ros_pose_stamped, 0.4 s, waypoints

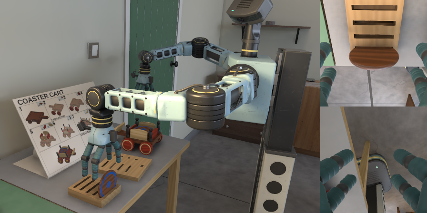R 561 -223 159, 1 -1 -100, -30 -95 0, 47, tips 19 -32 131, 19 32 131, -19 31 131, -19 -31 131. L 451 450 113, 0 0 -100, -17 -99 0, 101, tips 19 59 131, 19 -59 131, -19 -59 131, -19 59 132. Base. Camera 91 1117 533, 26 -92 -28, -96 -28 5
right_pose: {position: {x: 0.5606, y: -0.2227, z: 0.1586}, orientation: {x: 0.988, y: -0.151, z: 0.005, w: 0.003}}
right_gripper: {position: 0.0469}
right_thumb: {thumb_x: 0.0185, thumb_y: -0.0316, thumb_z: 0.1313}
right_index: {index_x: 0.0186, index_y: 0.0316, index_z: 0.1314}
right_middle: {middle_x: -0.0186, middle_y: 0.0310, middle_z: 0.1308}
right_ring: {ring_x: -0.0186, ring_y: -0.0315, ring_z: 0.1312}
left_pose: {position: {x: 0.4506, y: 0.4504, z: 0.1133}, orientation: {x: -0.996, y: 0.086, z: 0.001, w: 0.000}}
left_gripper: {position: 0.1013}
left_thumb: {thumb_x: 0.0187, thumb_y: 0.0587, thumb_z: 0.1315}
left_index: {index_x: 0.0186, index_y: -0.0588, index_z: 0.1312}
left_middle: {middle_x: -0.0186, middle_y: -0.0589, middle_z: 0.1311}
left_ring: {ring_x: -0.0186, ring_y: 0.0592, ring_z: 0.1315}
base: {forward: 0.0000, left: 0.0000, turn_left: 0.000}

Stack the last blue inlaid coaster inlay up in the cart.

right_pose: {position: {x: 0.5608, y: -0.2224, z: 0.1585}, orientation: {x: 0.988, y: -0.151, z: 0.005, w: 0.002}}
right_gripper: {position: 0.0468}
right_index: {index_x: 0.0186, index_y: 0.0315, index_z: 0.1315}
right_middle: {middle_x: -0.0186, middle_y: 0.0308, middle_z: 0.1309}
right_ring: {ring_x: -0.0186, ring_y: -0.0314, ring_z: 0.1312}
left_pose: {position: {x: 0.4499, y: 0.4494, z: 0.0607}, orientation: {x: -0.996, y: 0.086, z: 0.000, w: 0.000}}
left_gripper: {position: 0.1011}
left_thumb: {thumb_x: 0.0187, thumb_y: 0.0582, thumb_z: 0.1315}
left_index: {index_x: 0.0186, index_y: -0.0587, index_z: 0.1312}
left_middle: {middle_x: -0.0186, middle_y: -0.0587, middle_z: 0.1312}
left_ring: {ring_x: -0.0186, ring_y: 0.0587, ring_z: 0.1316}
base: {forward: 0.0000, left: -0.0001, turn_left: 0.000}
